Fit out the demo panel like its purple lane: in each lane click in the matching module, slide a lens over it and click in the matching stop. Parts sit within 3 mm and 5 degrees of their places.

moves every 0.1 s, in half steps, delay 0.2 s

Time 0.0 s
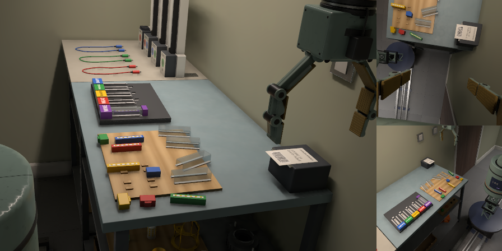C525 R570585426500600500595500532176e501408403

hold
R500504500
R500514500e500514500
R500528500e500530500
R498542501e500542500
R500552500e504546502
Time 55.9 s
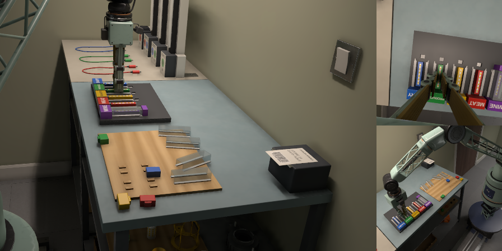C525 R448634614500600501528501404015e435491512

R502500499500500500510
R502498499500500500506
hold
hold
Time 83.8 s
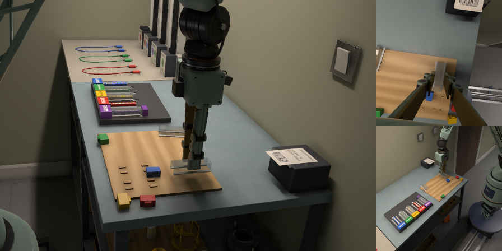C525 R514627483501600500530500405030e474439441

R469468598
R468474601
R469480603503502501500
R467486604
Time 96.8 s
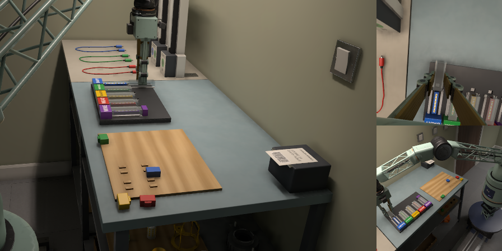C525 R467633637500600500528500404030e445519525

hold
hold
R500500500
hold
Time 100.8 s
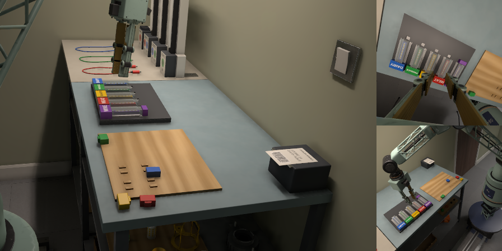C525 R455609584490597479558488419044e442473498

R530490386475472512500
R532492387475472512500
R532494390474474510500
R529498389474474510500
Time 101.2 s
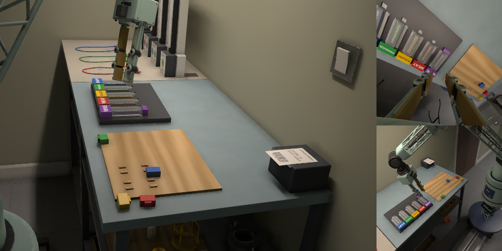C525 R461607560488592464573483434044e447468493

R530500386474472510500
R532500387476472511500
R531502388476472511500
R531504388476472511500
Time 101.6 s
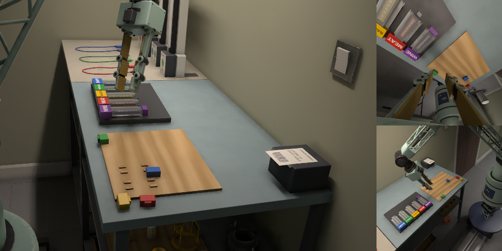C525 R467607537489585449586482452044e450465489

R531508388475472509500
R531508388475472509500
R532510390476472511500
R532514390476472511500
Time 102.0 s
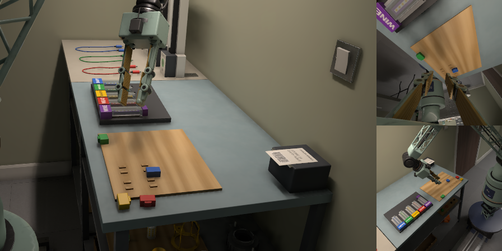C525 R473608513494576436595484472044e452463486

R532516390477472508500
R530518391479472507500
R530522391480474509500
R531528393480474509500
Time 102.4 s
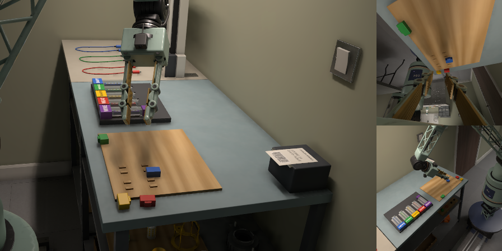C525 R480611490501566425599489493044e455462484

R530534395480476509500
R528542399483478507500
R527550406485480506500
R521556424490484503500
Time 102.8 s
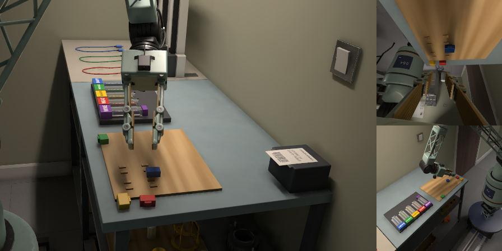C525 R486618467510557418599497510044e459465486

R517558444495490503500
R509552467
R505542485
R500524496
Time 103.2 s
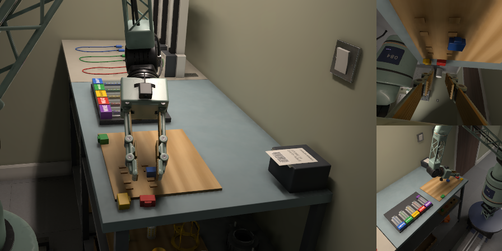C525 R489630455514553416599500517044e463473492

hold
hold
hold
R502514499500502500500
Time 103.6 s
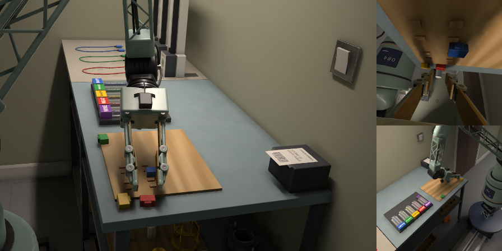C525 R489633454515553416599500517044e464475493

R503528501
R503530501500502500500
R500522500
R500514500
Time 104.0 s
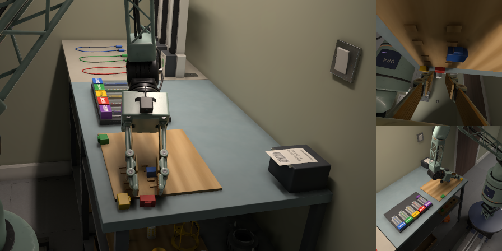C525 R489637454513552416599500516044e466479496

R500508500
hold
R500500500500500500460
R500500500500500500460
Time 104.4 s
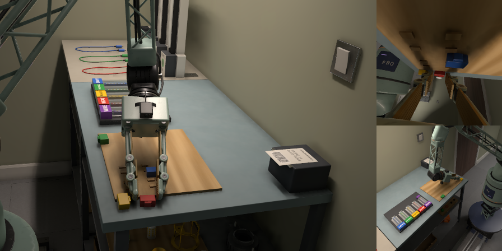C525 R489639454514553416599500516044e467480497

R500500500500500500460
hold
R500500500500500500464
hold
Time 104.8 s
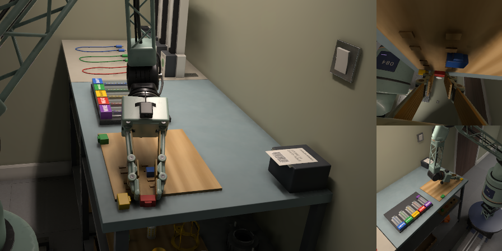C525 R489639454514553416599500516035e466480497

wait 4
R499480507
R499460519501498502500
R495446544507494508500
R495446567509486516500
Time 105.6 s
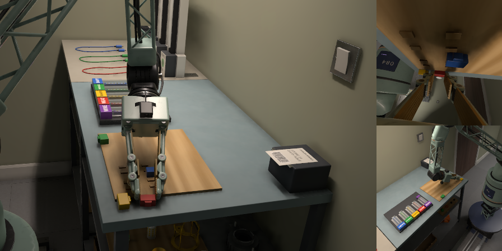C525 R489636455514553416599500516035e465477495

R494452582512482521500
R493464585514478524500
R494472582515478526500
R495476581515476526500
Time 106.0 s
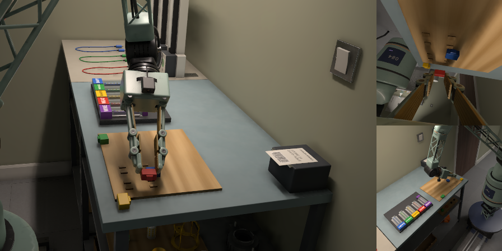C525 R488626469515561423596510527035e457466487

R494482579518476527500
R493484580518476527500
R493486577518478527500
R493488577518478527500
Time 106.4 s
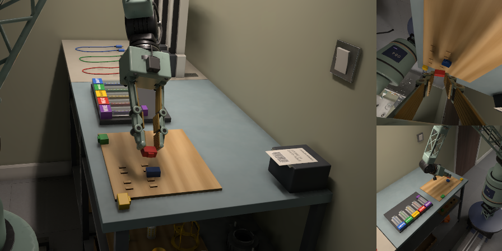C525 R487621486515572433586524545035e453460482

R495490576519476529500
R493492577520476528500
R495494576519478526500
R493494577518478527500
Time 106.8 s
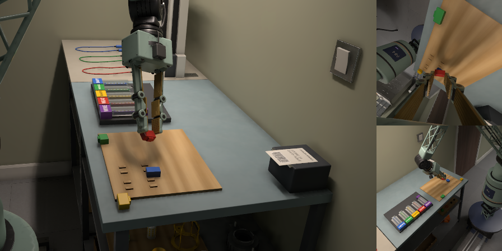C525 R486618503511582444571533562035e453457479

R495496576519476529500
R494496575519476529500
R494498575520478528500
R493500577520478528500
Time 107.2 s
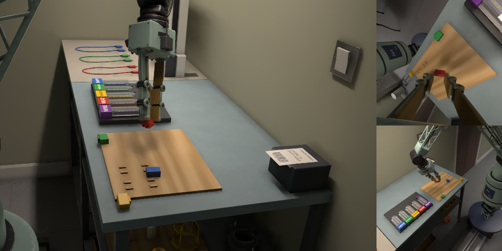C525 R485616519503589455553537577035e455457479

R493500577519478529500
R494502575519478529500
R494504575519478529500
R492504576520478528500
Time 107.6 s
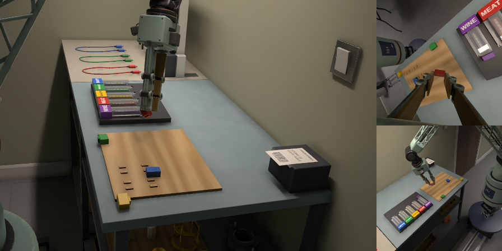C525 R483615534491593466532535588035e459460481

R493506577520478528500
R493506577520478528500
R494510579519478529500
R493512580519478529500
